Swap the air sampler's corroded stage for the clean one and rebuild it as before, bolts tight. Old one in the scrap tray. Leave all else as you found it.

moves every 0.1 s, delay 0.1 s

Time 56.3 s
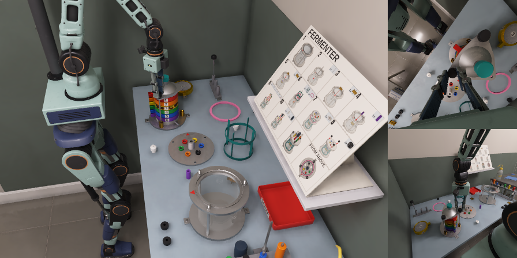C541 R463711556499600500531500595025e409573542

R502500500500440499500
R502500500501440499500
R502500501501440500500
R502500501501440500500
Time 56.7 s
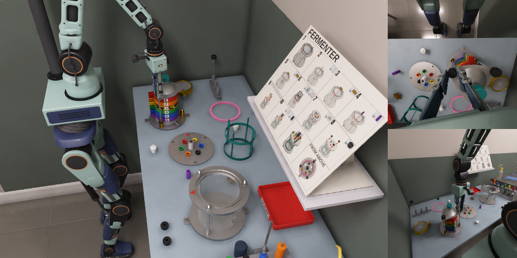C541 R463711556500600500446500584025e409573541

R502500501501440500500
R502500501501440500500
R502500501501440500500
R502500501501439500500
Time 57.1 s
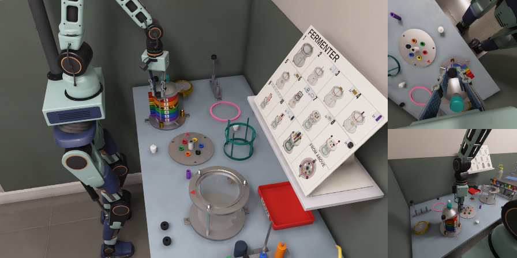C541 R463711555500600500401500510025e409573541

R501500501500440500500e502501494
R501500501500441500500
R501500501500441501500
R501500501500441500500
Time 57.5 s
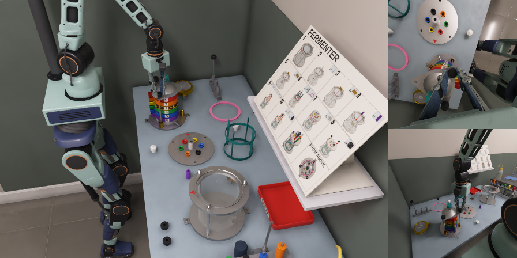C541 R463711555500600500429500429025e409573539

R501500501500446500500
R500500501500466500500
R500500501500487500500
hold
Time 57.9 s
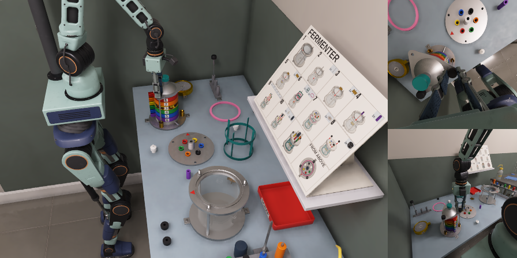C541 R463711556500600500485500401025e410573538

hold
R500500500500502500510
R500500500500507500500
R500500500500525500500
